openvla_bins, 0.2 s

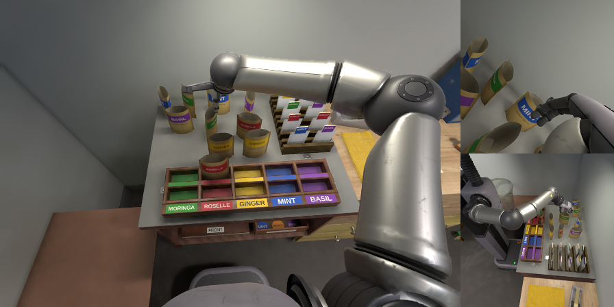R -41 -154 618, -11 53 84, -5 -85 53, 51, tips 13 8 105, 20 71 106, 5 71 106, -8 34 55. Base. Head -4 57. Camera 589, 0 -54 -84

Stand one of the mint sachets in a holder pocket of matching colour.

128 96 151 124 123 132 161 128 128 128 128 128 128 128 128 128 128 128 128 128 128 128 128 128
